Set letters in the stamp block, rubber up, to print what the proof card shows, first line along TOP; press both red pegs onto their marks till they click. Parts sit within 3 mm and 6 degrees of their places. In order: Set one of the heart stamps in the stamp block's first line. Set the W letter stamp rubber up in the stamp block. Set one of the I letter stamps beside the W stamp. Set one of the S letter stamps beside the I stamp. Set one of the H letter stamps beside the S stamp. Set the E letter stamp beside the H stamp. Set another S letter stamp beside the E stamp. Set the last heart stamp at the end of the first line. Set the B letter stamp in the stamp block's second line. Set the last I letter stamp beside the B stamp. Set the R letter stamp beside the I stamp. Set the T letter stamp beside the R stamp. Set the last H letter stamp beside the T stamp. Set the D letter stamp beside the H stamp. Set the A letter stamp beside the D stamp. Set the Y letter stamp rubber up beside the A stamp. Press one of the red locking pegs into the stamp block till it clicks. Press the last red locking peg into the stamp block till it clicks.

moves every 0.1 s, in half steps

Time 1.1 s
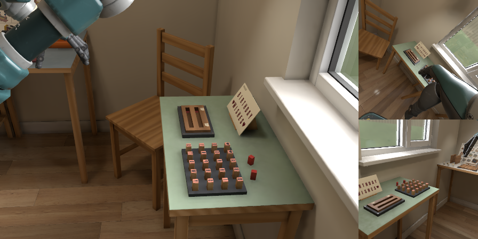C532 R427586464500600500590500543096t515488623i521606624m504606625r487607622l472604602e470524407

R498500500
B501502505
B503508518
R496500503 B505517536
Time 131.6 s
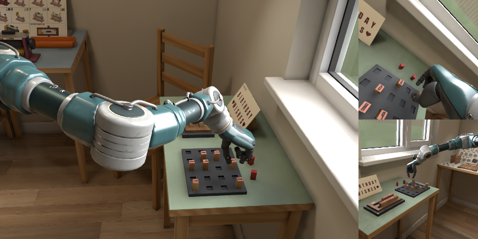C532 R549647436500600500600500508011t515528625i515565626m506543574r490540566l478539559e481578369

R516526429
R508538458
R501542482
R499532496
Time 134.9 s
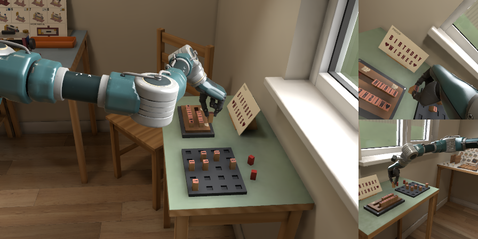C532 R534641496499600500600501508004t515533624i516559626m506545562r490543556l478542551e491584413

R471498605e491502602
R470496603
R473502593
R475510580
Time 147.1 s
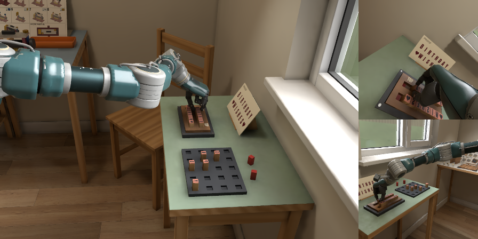C532 R526656526503600501600496506007t515532624i516563625m507545562r490542556l478542551e482592443

hold
R498494498t500498500
R498480498
R497464492m500500501r500500501l500500501
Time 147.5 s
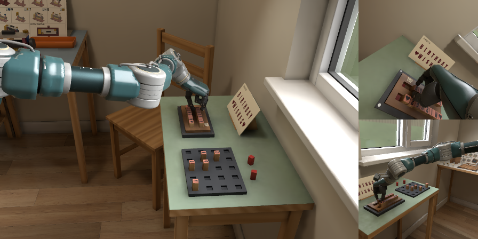C532 R526654526503600501600496506009t515530624i515564625m507545562r490542556l478542551e483592443

R497452476m500499505r500500503l500498504e517474475
R495456452t500499500m500499504r500499503l500499503
R495472420i499501500m500499507r500499507l501498505
R491490398498500502500r500499505l500500503
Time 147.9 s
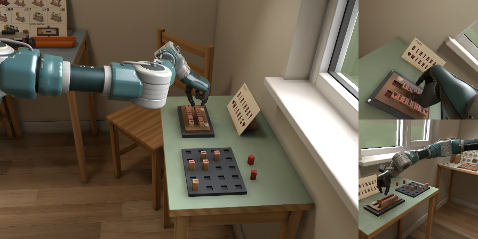C532 R525646517504600502600496507010t515529624i515565626m507544567r490541560l478540555e487587433

R490498388m499500503r500500504l500500503
R490500388m499500502r500500502l500500502e513490391
R490500388498498502500m500500502r500500502e506486390
R490500388m500500502e498486391
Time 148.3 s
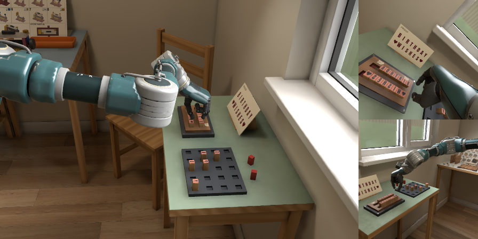C532 R524646494503600501600497507010t514529624i515566626m506543571r490540565l478540558e490585410

R490500388m500500502r500500501l501500501e493484392
R490500386500500502500m500500502
R492500388
R492500388499500504500l500499501
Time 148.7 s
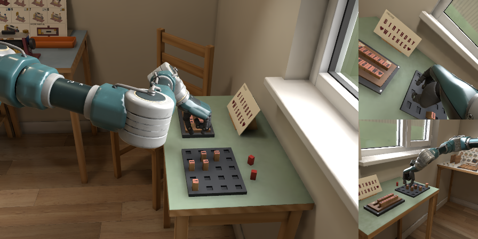C532 R523647471502600501600498507010t514529624i515566626m507543574r490540566l479540559e488582388

R490500388
R490500388498498502500
R490500388
R492500388
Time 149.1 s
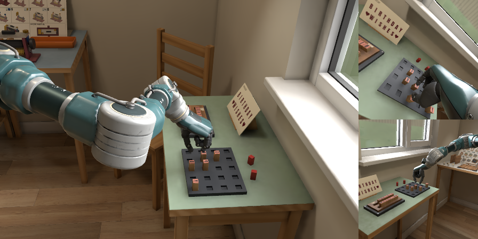C532 R521647448501600500600499508010t514529624i515566626m507543574r490540566l478539560e480577367

R490502390498500502500
R492508402
R493524426
R493538454
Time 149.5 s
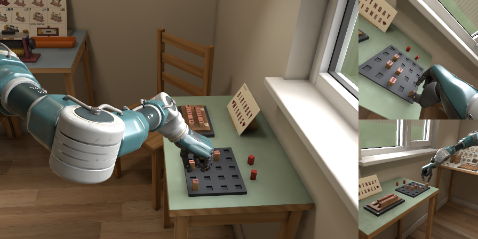C532 R520649428500600500600500508010t514529624i515566626m507543574r490540566l478539560e470571353

R495540480
R497534494
R498518500
hold
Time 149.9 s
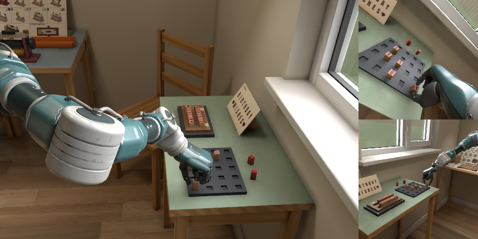C532 R520656426500600500600500508010t514529624i515566626m507543574r490540566l478539560e470572353

hold
Ri500498500
Rt501504500i501494500
hold
Ri501494500
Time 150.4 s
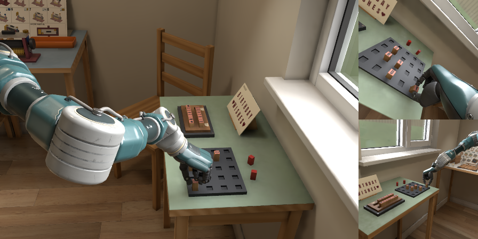C532 R520656426500600500600500508006t515532624i516561626m507543574r490540566l478539560e470572353

Rt500499500i500497499
Rt500503499i500495498r500500499l500500499
Rt501508498i501492497m500500497r500500497l501500497
R498488500t501509498
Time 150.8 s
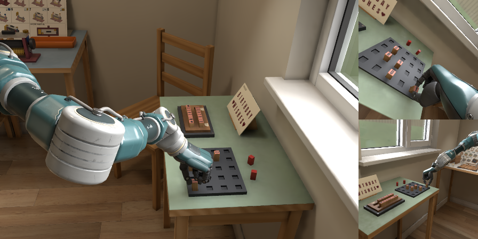C532 R520656426500600500600500508005t515531624i516559625m507543573r490540565l479539559e470572353

R498470500m500500497r500500497l501501497
R499448508m500500497r500500497l501501497
R499432520m500500497r500500497
R501438548m500500497r500500497l500500498
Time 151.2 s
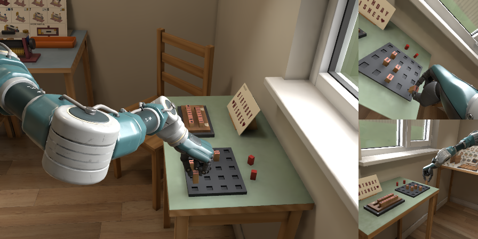C532 R520647428500600500600500508004t515532624i516559625m507543569r490540561l479540555e469570352

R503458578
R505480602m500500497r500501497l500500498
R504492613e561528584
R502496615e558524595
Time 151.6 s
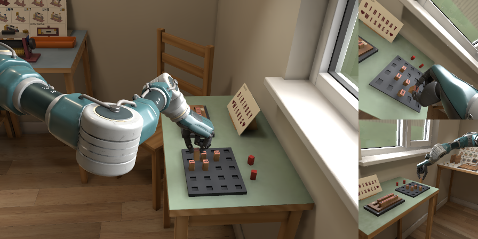C532 R521641446499600500600501508004t515532624i516559625m507544566r490541558l479540553e478576365

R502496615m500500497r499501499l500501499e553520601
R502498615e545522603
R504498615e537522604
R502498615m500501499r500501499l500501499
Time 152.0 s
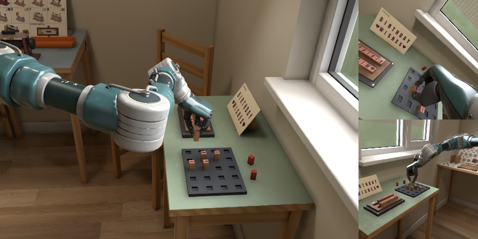C532 R522641470499600500600501508001t515534624i516557624m507544563r490542557l478541552e488580386

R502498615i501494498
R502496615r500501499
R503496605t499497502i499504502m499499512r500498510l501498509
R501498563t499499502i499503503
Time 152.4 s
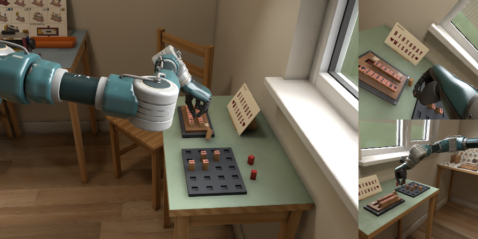C532 R523641493499600499600501508000t516538623i517553624m507544565r490542558l479541553e491584408

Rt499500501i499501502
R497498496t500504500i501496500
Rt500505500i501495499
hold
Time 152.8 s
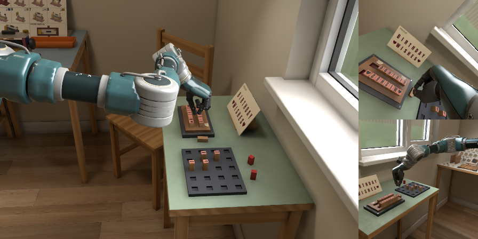C532 R523641495499600500600501508000t515540624i517553625m506543574r490540566l479539560e491584411

Rt500501500i500499500
R499498496502496500500
R506494489505488503500t500496500i499504500
R512492482507478507500t500491500i499510500
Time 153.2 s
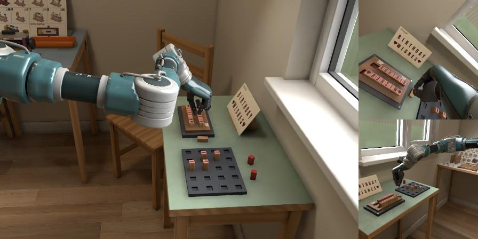C532 R524641495499600501599501512000t515539625i516553626m506543574r490540566l479539560e491584408

R515496480511470508500t500489500i499512500
R513498480514464510500t500492500
R513500480514464510500i499504500
R512502482514464510500
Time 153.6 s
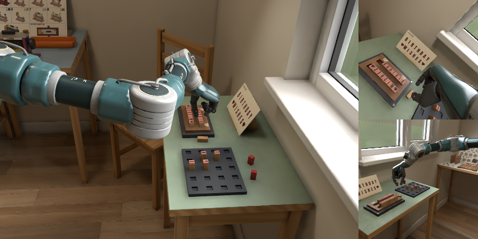C532 R527640491491599508594506535010t515529625i516564626m506543575r490540566l479539560e490583397

R510510484514464510500
R508514489514464510500
R507516491514464510500
R505516491514464510500
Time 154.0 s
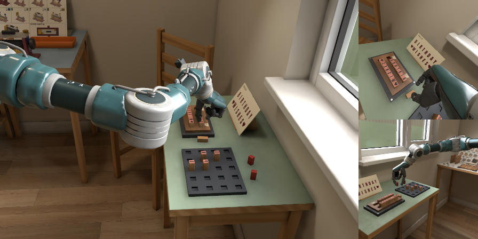C532 R529643488481597513581508558011t515529625i515564626m506543575r490540566l479539560e489584391

R505516493516464510500
R503518495515464508500
R502520498513464508500
R500522498512464510500
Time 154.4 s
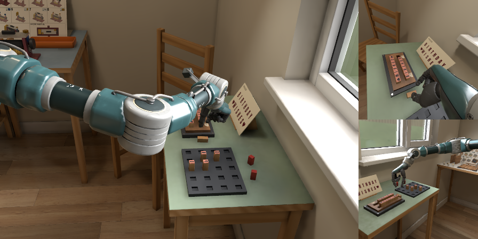C532 R530647488471594517564506577011t515529625i515564626m506543575r490540566l479539560e488587391

R500522498512464510500
R500524498514464510500
R498526500514464510500
R498528500511470508500
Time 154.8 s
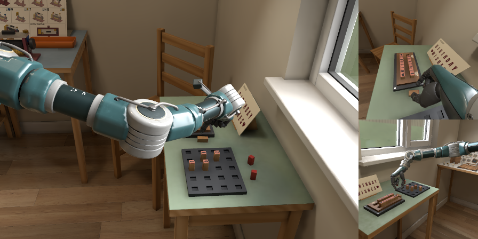C532 R530652487459590516542503591011t515528625i515564626m506543575r490540566l479539560e487594398

R496528501509480505500
R496522501504490501500
R496512499502496500500
hold
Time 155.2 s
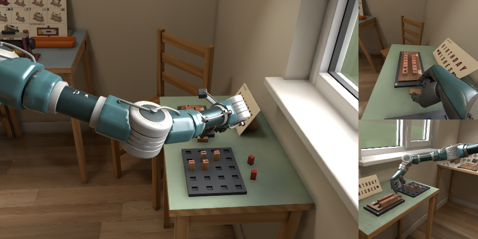C532 R530656487456588516533500594011t515528625i515564626m506543575r490540566l479539560e487598402

hold
hold
R500506502500498500500e503498518
R503514504
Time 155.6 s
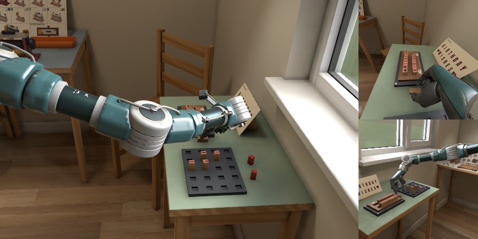C532 R531657487456588516532500595011t515528625i515564626m506543575r490540566l479539560e487598403

R503516504498498500500
R498514500
hold
R495502497
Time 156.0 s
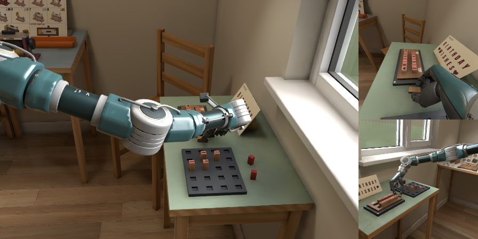C532 R531660488455588514532501595011t515529625i515564626m506543575r490540566l479539560e487598406

R495498493
R495498491
R496498488
R495498491
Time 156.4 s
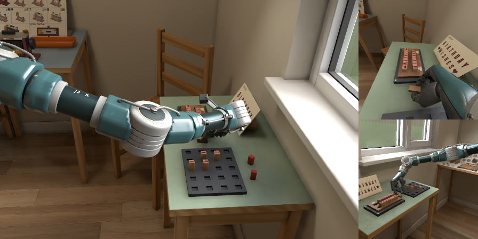C532 R531660486455588514532501595011t515528625i515564626m506543575r490540566l479539560e487598404

hold
R498500500
R498504502
R498506502
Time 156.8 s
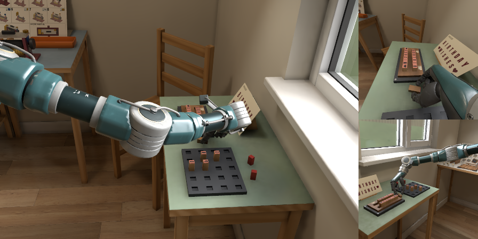C532 R531661486455588514532501595011t515528625i515564626m506543575r490540566l479539560e487599404

R496506501
R496506501
R496504501
hold
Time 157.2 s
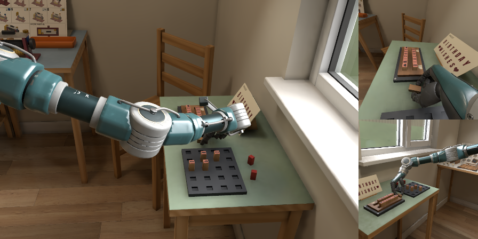C532 R531662486455588514532501595011t515528625i515564626m506543575r490540566l479539560e486599405

hold
R500500500500488500500
R504502501500478500500
R503500504500482500500
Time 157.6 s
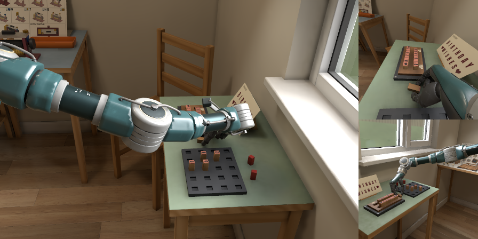C532 R532662486454588511523500597011t515528625i515564626m506543575r490540566l479539560e486600410

R498498502
hold
hold
hold
Rt500504500i500496500
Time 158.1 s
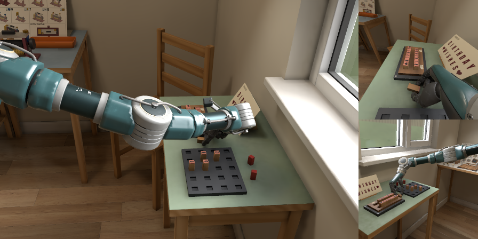C532 R532662486454588510522501598011t515528625i515564626m506543575r490540566l479539560e486600412

Rt500506500i501494500
Rt500506500i501494500
Rt500506500i501494500
Rt500504498i500495498m500500499r500500499l500500499
